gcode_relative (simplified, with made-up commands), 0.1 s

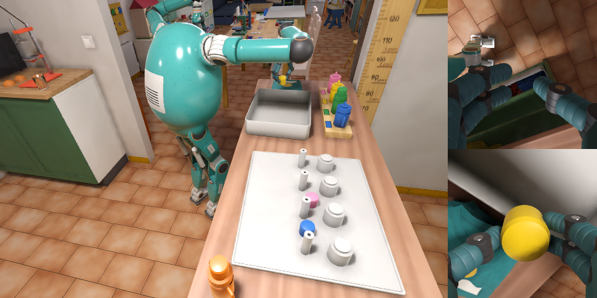R 369 -317 971, 1 0 -100, -94 34 -1, 32, tips 0 -24 145, 12 25 147, -12 25 146. L 333 328 1097, -1 0 -100, 100 8 -1, 19, tips 0 19 145, 12 -17 147, -12 -17 147. Base. Camera -668 -1061 1475, 50 62 -61, 74 -66 -6

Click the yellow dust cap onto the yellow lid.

T1 G91 G1 X13.8 Y-21.9 Z5.6 A0.1 B0.0 C0.4 S16.9
T2 G91 G1 X0.0 Y0.0 Z0.0 A0.0 B0.0 C0.0 S18.4
